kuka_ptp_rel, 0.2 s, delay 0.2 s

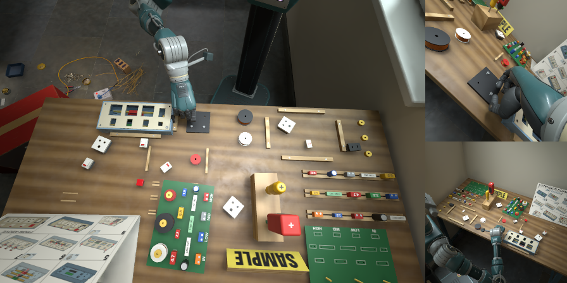R joints 35 48 -43 119 48 -66 18, 504 -93 28, 7 5 -100, 81 58 8, 8, tips 17 30 106, 18 63 108, 6 43 74, -10 40 66, -22 39 60. Torso joints 645. Base. Camera 776 104 667, -30 -12 -95, -39 92 1

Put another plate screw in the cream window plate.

PTP_REL {A1 -0.36, A2 -0.04, A3 -0.09, A4 -0.17, A5 -0.46, A6 0.53, A7 -0.11}
GRIP(8.4)
